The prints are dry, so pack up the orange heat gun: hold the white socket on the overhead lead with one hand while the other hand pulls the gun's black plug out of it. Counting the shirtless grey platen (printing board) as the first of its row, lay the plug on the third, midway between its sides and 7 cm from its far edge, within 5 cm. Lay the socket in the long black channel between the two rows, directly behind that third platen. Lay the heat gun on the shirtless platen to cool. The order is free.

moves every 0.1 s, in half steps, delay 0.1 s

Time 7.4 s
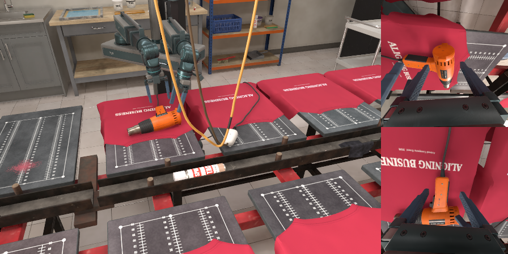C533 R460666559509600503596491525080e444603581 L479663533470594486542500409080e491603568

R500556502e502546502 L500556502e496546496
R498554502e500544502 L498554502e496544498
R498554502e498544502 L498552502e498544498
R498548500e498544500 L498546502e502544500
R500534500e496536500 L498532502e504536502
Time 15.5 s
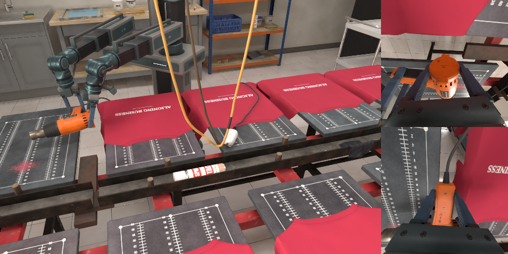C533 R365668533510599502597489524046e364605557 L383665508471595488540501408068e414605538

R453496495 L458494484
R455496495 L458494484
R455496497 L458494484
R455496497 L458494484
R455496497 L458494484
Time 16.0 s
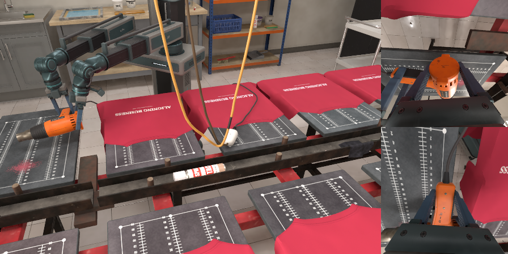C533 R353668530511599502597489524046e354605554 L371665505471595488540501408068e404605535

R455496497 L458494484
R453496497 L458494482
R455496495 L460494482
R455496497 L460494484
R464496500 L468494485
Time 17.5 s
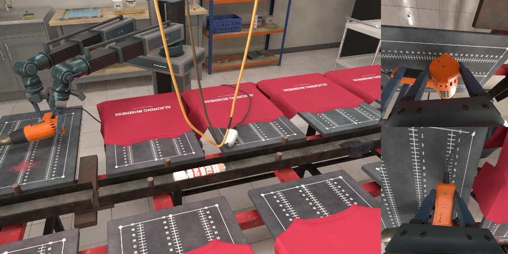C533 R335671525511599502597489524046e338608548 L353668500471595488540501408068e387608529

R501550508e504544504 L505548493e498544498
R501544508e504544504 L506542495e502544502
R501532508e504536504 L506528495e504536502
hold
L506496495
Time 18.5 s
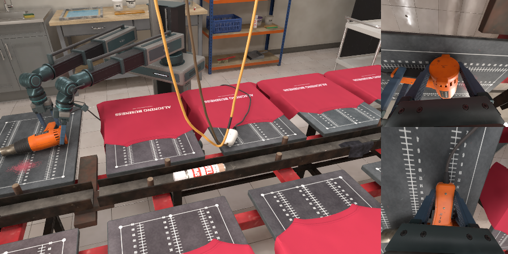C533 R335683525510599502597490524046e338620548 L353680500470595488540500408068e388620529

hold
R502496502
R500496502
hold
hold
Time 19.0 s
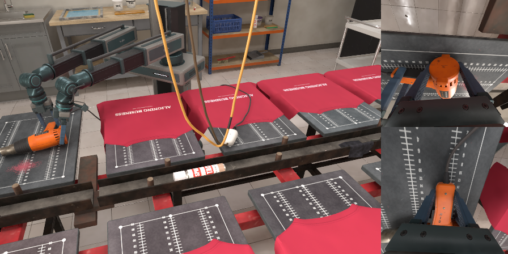C533 R335683525510600501597490524046e338620548 L353680500470595487540500408068e387620529

hold
R500496502500500500534 L500496502500500500512
hold
hold
hold
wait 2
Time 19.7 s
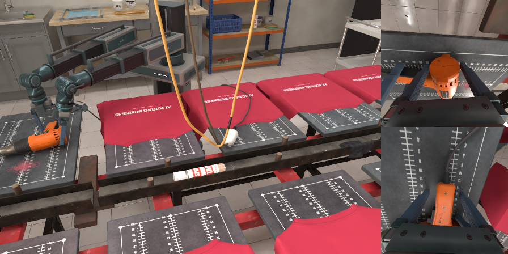C533 R335683525510600501597490524080e338620548 L353680500470595487540500408080e387620529

hold
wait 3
R504496500 L504496500498498500500
R504496500502498500500 L504496500498496500500
hold
hold
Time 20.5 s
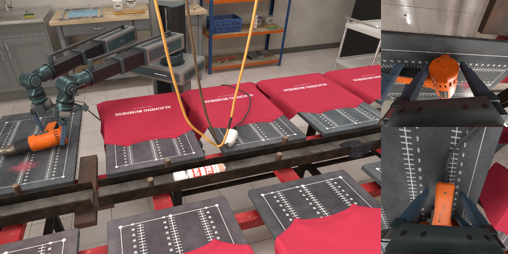C533 R335683525510599502596490524080e339620548 L354680500470595486542500409080e388620530

hold
R500494502 L500494502
R500482502e500486502 L500482502e500486498
R500466502e500470502 L500466502e500470498
R500450502e500460500 L502450502e502460500
R500442502e498456500 L502442502e506456501
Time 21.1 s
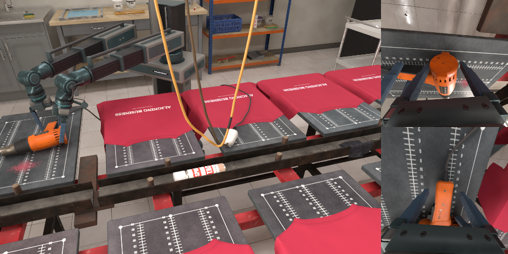C533 R335680525510599503596490525080e338617548 L353677500470595486542500409080e388617530

R502438502e498456500 L500438500e506456501
R502438502e500456500 L500440500e504456500
R500440502498500502500e500456500 L500442502e500456500
R500450500e502456502 L500452502e496456496
R500466502e502468500 L500468502e493468495
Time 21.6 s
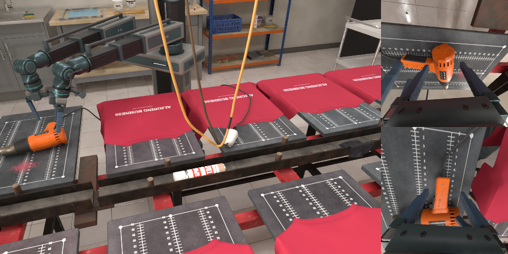C533 R335666525510599502596490525080e338605548 L353663500469594486542500409080e388605530

R502486502
hold
hold
hold
R502496500 L506496501
R514496499498500500500 L526496503500498500500
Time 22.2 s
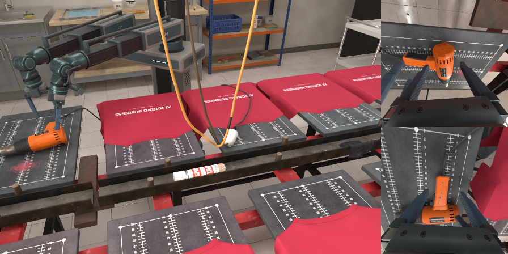C533 R335664525510600502596490525080e339601548 L353660500470595486542500409080e388601530

R530496495494502499500 L553498505502494498500
R545494491490502499500 L581498506504490496500
R555494488488500499500 L597498506504488496500
R561494488486500499500 L607500507504486496500
R561494488486502499500 L611500506504486496500
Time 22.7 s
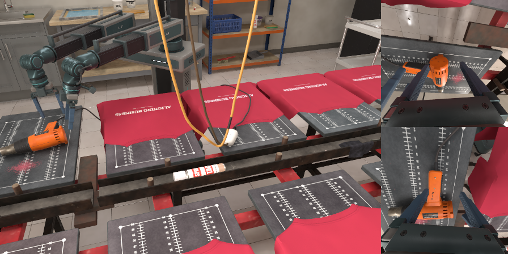C533 R344663523510599496597491525080e346601550 L369661501473595486547501412080e400601532

R561494488486502497500 L607500507504488496500
R561492488486502497500 L609502507504488496500
R559492488486500499500 L607500507504486496500
R561490488488500499500 L609500507503486494500
R561490488488502497500 L608500509505488493500
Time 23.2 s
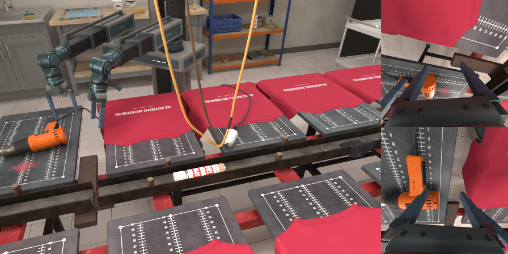C533 R360662520511598483597493524080e360601556 L399662503478597487558502419080e423601535

R559490488486502497500 L608500509506488495500
R559490490486500499500 L607500507504486496500
R559488490486500499500 L607500507503486494500
R559488488486502497500 L607500507503488494500
R559486488488502497500 L607500507503488494500
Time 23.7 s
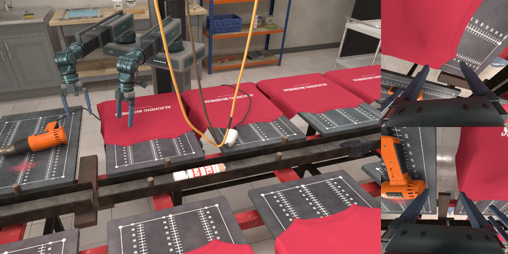C533 R377661516512595471597495524080e373601560 L428662505484598489568503426080e444601537

R559486488488500497500 L609500509504486496500
R559486488486500499500 L609500509504486496500
R559484490486502499500 L607500507503488494500
R561484490486502497500 L607498507505488493500
R557484488488502497500 L606498509504486496500
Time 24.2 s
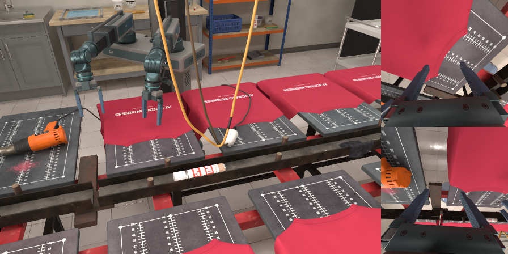C533 R391658513513591461597496524080e386601564 L454663506488599490575502434080e466601539

R557484488486500499500 L606498509503486494500
R557482490486500499500 L606498509503488494500
R557482490486500497500 L607498505503488494500
R557482490488502497500 L607498503504486496500
R559482490488502497500 L606498499506486495500
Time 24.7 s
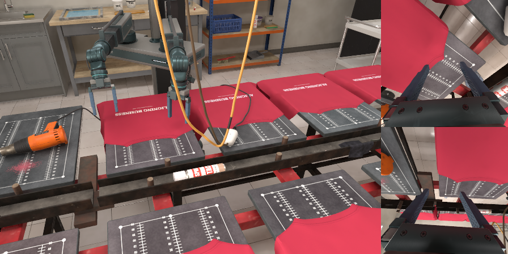C533 R408654510514585449597498523080e399601567 L486663508494600493583501445080e486601539

R557480490486500499500 L604498491506488495500
R555480490486500499500 L603498481504488496500
R557480490486502497500 L602498473504488496500
R557478488486502497500 L601496469504490496500
R557478490488500499500 L599496467504490498500
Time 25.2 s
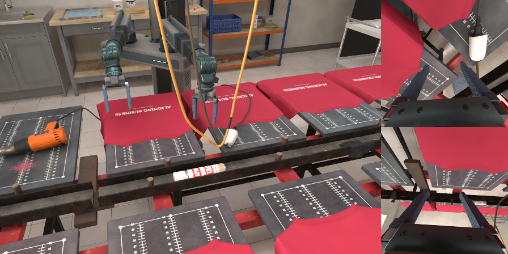C533 R424650506514578439598499522080e412601570 L515664505498600497589501455080e508601532

R555478490488500499500 L597496468504490498500
R546482493490500499500 L579496472502490498500
R532484495492500499500 L558496480502492498500
R518490498 L531496491
R506494501498500498500
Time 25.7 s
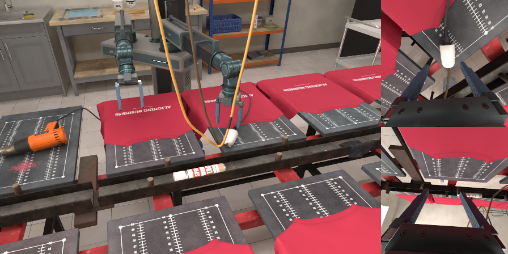C533 R438646504515572432598500521080e422601572 L538664497499600500593501463080e528601521

hold
hold
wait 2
R496496502
hold
hold
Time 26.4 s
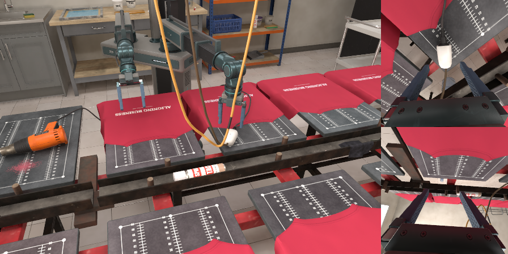C533 R438645504515571431598500521080e423601572 L539664497500600500593501463080e529601521

R498498502
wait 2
R498500502 L500500502
R500514502e502516500 L500512502e500516502
R500530502e502532500 L500530502e500532502
R500546502e502544498 L500544502e500544502
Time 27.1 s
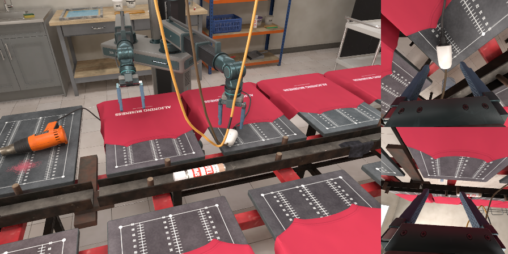C533 R438648504515571431598500521080e422602572 L539666497500600500593501463080e529602520

R498554502e502546496 L498552502e500546502
R498554502e501546494 L498554502e498546502
R498550504e502544498 L498554502e500544502
R498544504e502544502 L500550502e500544502
R500536502e501544506 L500540502e500544502
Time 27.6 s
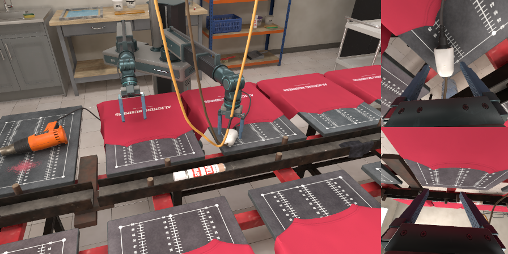C533 R438661504515572432598500521080e423614571 L539679497500600500593501463080e529614521

R500518502e500528504 L500522502e500528502
hold
hold
L498496502500500500460
L498496502500500500460
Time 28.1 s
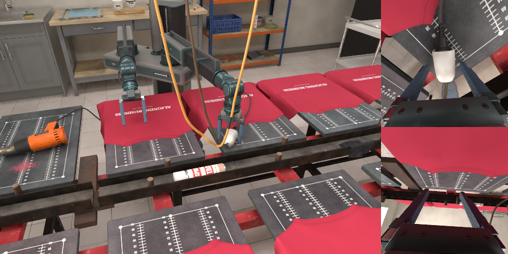C533 R438665504515571431598500521080e423620572 L539683497500600500593501463080e529620521

L498496502498500500460
L500496502498500500460
L500496502500500500460
L500496502500500500490
L500496502500500500490
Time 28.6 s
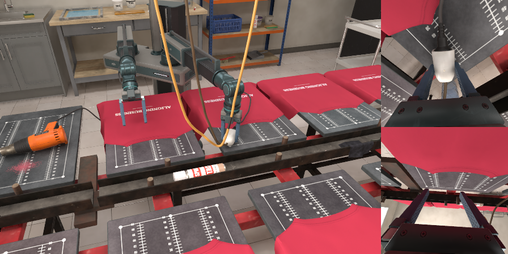C533 R438665504515571431598500521080e423620572 L539683497499600500593501463049e529620521

L500496502500500500490
hold
hold
L498496502
hold
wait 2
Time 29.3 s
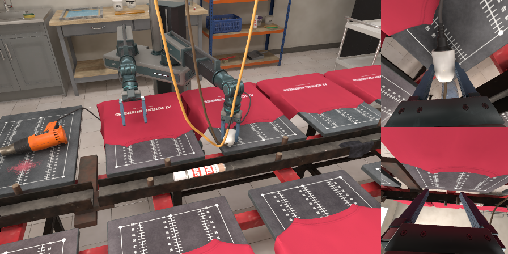C533 R438665504515571431598500521080e423620572 L539683497500600500593500463049e529620521

hold
L496496502
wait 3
R498494502 L500494502
R498484502e502488500 L500484502e500488500
R500468502e502472500 L498468502e498472500
R500452502e502460502 L498452502e498460500
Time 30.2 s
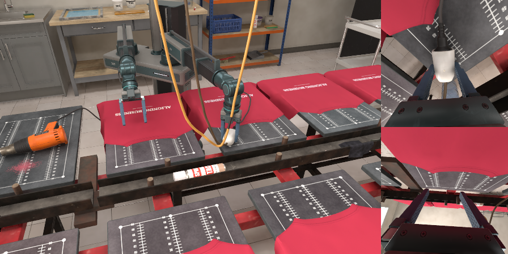C533 R438664504515571431598500521080e422619572 L539682497499600500593501463049e529619521

R498442502e500454504 L498438502e498454500
R498438502e501454506 L500434502e500454500
R500444502e500456504 L500438502e500456500
R500444502e502456502 L500436502e500456500
R498446502e502456502 L500438502e500456500
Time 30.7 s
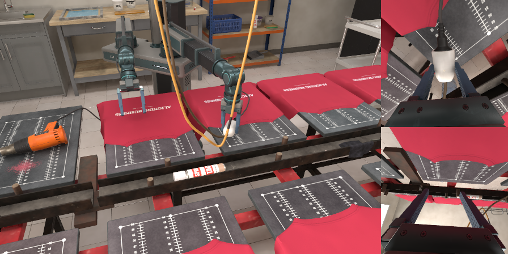C533 R438651504515570430598500521080e422607573 L539670497499600500593501463049e528607521

R498452502e502456498 L498444502e498456500
R498466502e503464494 L498458504e498464502
hold
L500494502
hold
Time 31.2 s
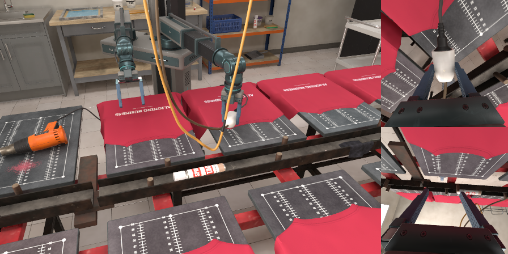C533 R438642504515571431598500521080e422597572 L539660497499600500593501463049e528597521

hold
hold
hold
hold
hold
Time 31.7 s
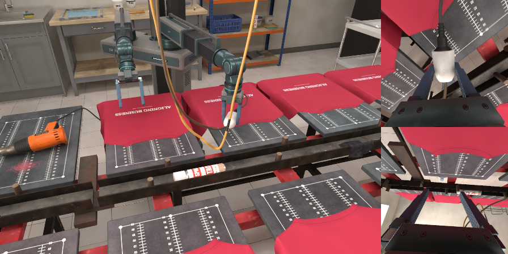C533 R438642504515571431598500521080e422598572 L539661497499600500593501463049e528598521

R521498508500494500500 L500494504500492500500
R545498511500488500500 L502494504502482500500
R570498515500480500500 L507496505504474502500
R586498517500476500500 L509496505506468501500
R592498518500474502500 L509496507506464501500
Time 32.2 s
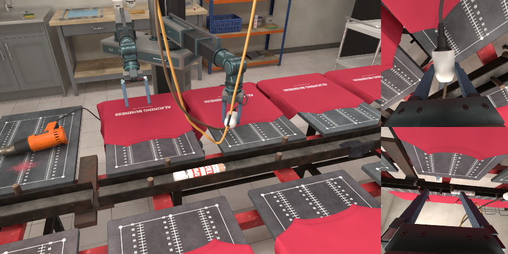C533 R447643506521571433596500529080e427598573 L539661497499600502597501474049e529598520

R593498520500472500500 L509496507506462501500
R593498520500472500500 L509494507506462501500
R590498519500472500466 L509494505504464502500
R593498520500472500500 L509494505504464502500
R593498520500472500500 L507494507506464501500
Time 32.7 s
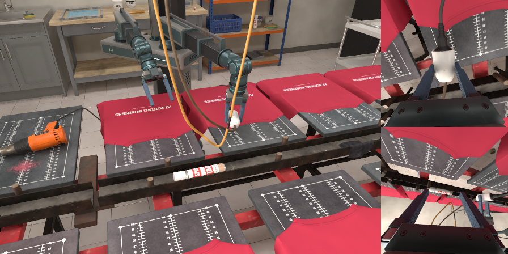C533 R472643511536572441585501552080e440598572 L542661498496600506600503508049e533598518

R593498520500474500500 L507494507506464501500
R591500521502474500500 L507494505506464501500
R591498521502472500500 L509494505506464503500
R591498521500472500500 L509494505506462503500
R590498519500474500500 L509494505504462502500
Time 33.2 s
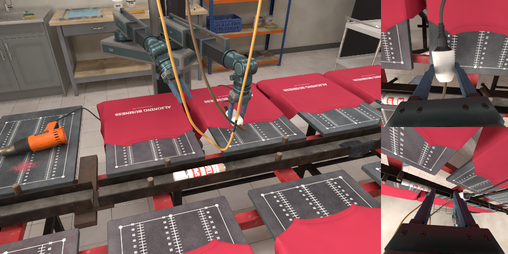C533 R497644516549573452570501572046e454598569 L544660499491599510591504541049e538598517

R590500515502476500500 L507494505504464502500
R588502499502480502500 L507494505506464501500
R583506481504486504500 L507494505506464501500
R579510468505494508500 L507494505506464501500
R572512460505498508500 L507494505506464501500
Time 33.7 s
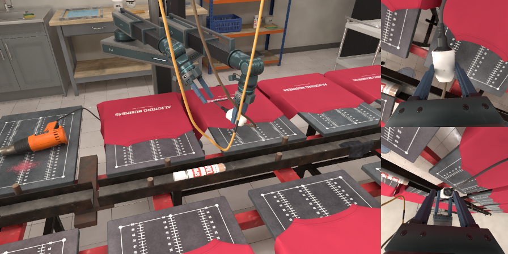C533 R521645517556575464554500584046e472598562 L547660500486598511572502570049e543598516

R559508466505500508500 L506494503504470502500
R539506474505500506500 L504494504502478502500
R521500488 L502492504502488502500
L500494502
L498494500500498500500
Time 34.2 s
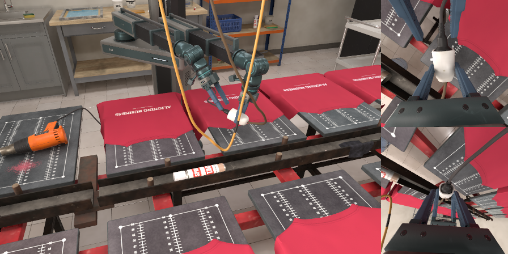C533 R535648509551580468553500585046e488598551 L548659501482598511553500585049e546598517

hold
R500496500
hold
hold
hold
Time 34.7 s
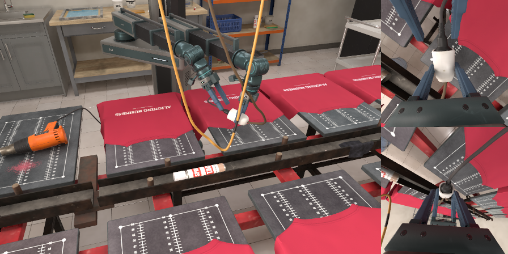C533 R535648509551580468553500585046e488598551 L548659501482598511553500585049e546598517

hold
hold
hold
hold
hold
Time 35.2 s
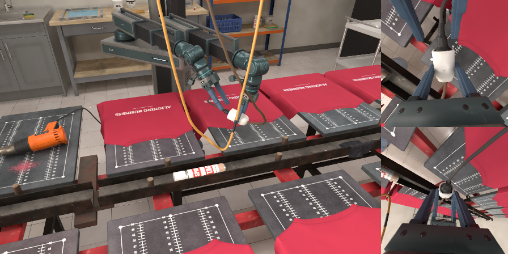C533 R535648509551580468553500585046e488598551 L548659501482598511553500585049e546598517

hold
R502504502502500504500
R504512504507500509500
R506520503510500517500
R506524503512500521500
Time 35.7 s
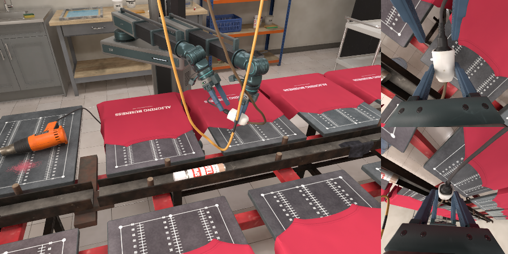C533 R535649509548582470553500585046e490598549 L548659501482598511553500585049e546598517

R506526503514502523500
R507522505514502523500
R507516505512500519500
R504510504509500513500
R500504502505500508500
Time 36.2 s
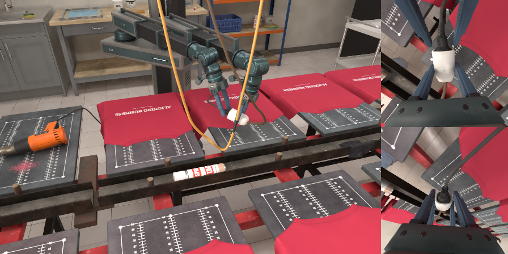C533 R537656510531593480554500584046e502598543 L548659501482598511553500585049e546598517

R500498502502500502500
hold
R498496502500500500460
R498496502500500500460
R500496502500500500460
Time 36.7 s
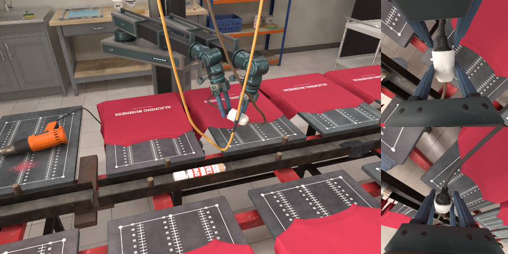C533 R538657510528594482554500584046e504598542 L548659501482598511553500585049e546598517

hold
R498496502500500500462
hold
hold
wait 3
R489492511498500496500 L513496493498500498500
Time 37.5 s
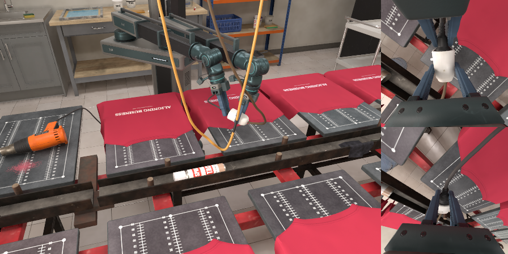C533 R537657510527595482554500584021e504598541 L548659501482598511553500585049e546598517

R478490518495500492500 L525498485495500494500
R474492519 L526498483
hold
hold
hold
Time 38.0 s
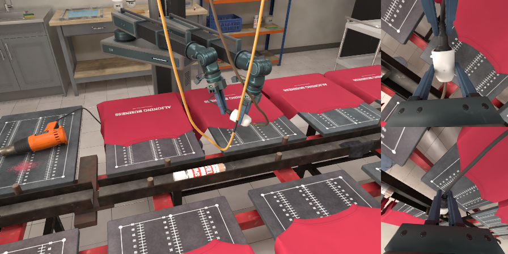C533 R535656511531593480554500584014e500598545 L551660499483598511553500585049e548598515

hold
R498496502500500500500
hold
hold
hold
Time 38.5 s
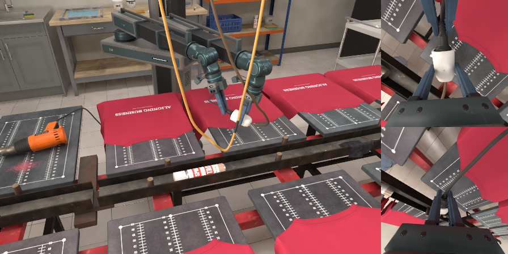C533 R536656511531593480554500584014e501598544 L551660498483598511553500585049e549598515

R498496502
hold
L504496500
hold
hold
R496496504500500500516
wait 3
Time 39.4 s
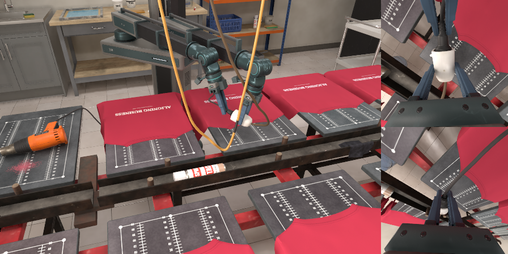C533 R536657511531593480554500584014e501598544 L552660498483598511553500585049e549598515

hold
R498494502
hold
hold
R500496500500500502500 L493494507
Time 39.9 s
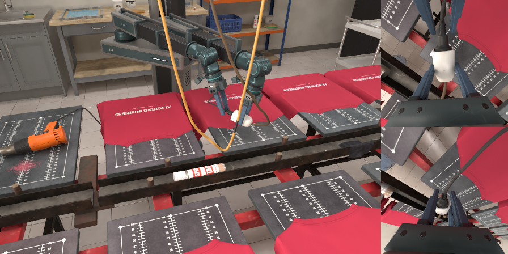C533 R536656511531593480554500584030e501598544 L552660498484598510553500585049e548598515

R500498500 L485492512502500504500
R506498497502500504500 L481492514
R512498495 L483492514502500504500
L487492509
R502496502 L494494505
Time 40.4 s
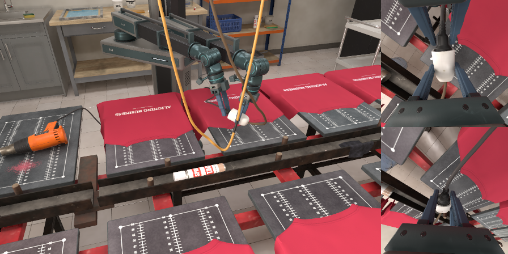C533 R538657510529594481554500584030e503598542 L548660501482598511553500585049e547598517

hold
R500496502500500500470
hold
hold
hold
hold
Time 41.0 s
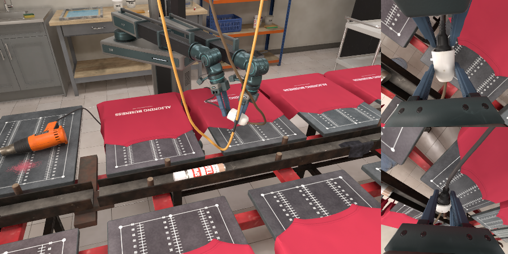C533 R537657510528594482554500584027e504598542 L548660501482598511553500585049e546598517

hold
hold
hold
R491492511498498496500 L511496493498498498500
R480490518495498494500 L523496486496498496500
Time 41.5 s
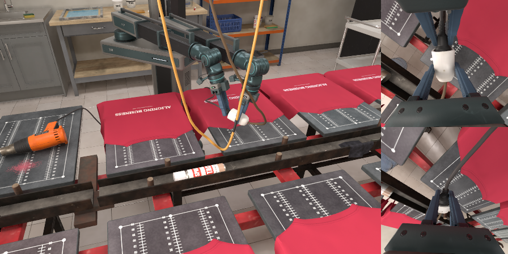C533 R537657510528594482554500584021e504598542 L548660501482598511553500585049e546598517

R478492518498500496500 L524498483
L515496490497500494500
hold
hold
hold
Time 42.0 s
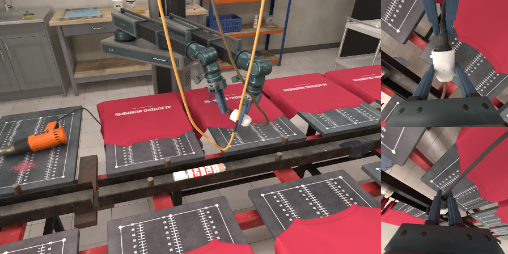C533 R536656512531593480554500584014e500598545 L551660499483598511553500585049e549598515

R498496502
hold
hold
hold
R498496502
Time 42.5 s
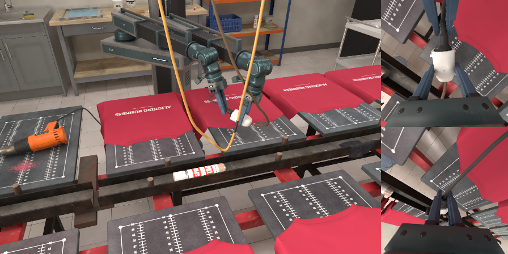C533 R536656511531593480554500584014e501598545 L551660499483598511553500585049e549598515

hold
hold
hold
hold
R498496502500500500517
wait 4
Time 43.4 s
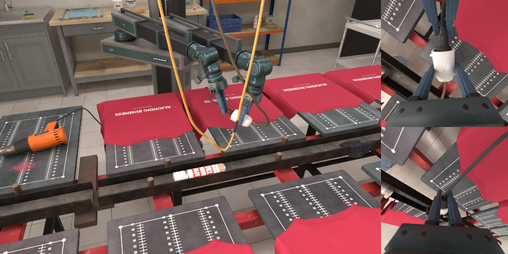C533 R536656511530593480554500584016e501598544 L552660498483598511553500585049e549598515

R498494502
hold
hold
R498496502 L493494507
R500498500502500502500 L485492512500500502500
